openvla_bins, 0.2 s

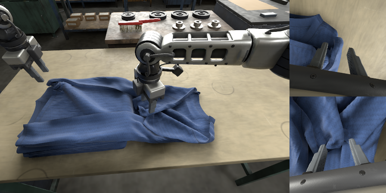R 10 24 477, -1 66 75, 43 68 -59, 49. L -388 -85 516, 0 59 81, -8 -81 58, 43. Base. Head 0 49. Camera 1254, 0 -66 -75

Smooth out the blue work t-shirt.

127 132 132 128 143 143 113 126 132 137 125 128 128 100 128 128 128 128 128
